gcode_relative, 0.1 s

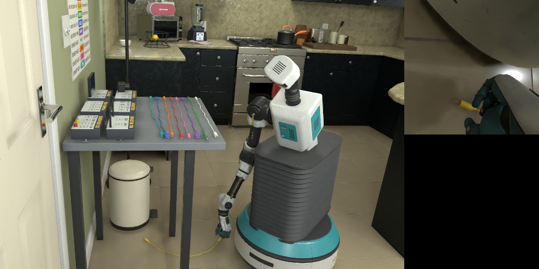R 154 -351 34, 21 -46 -86, 1 88 -47, 2, tips 11 38 122, 17 66 108, 6 44 74, -10 40 66, -21 39 60. Base. Camera 1705 665 1338, -75 -57 -34, -62 78 6

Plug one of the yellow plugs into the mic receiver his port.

G91 G1 X-0.2 Y0.6 Z-3.7 A0.0 B0.0 C0.0 S1.2
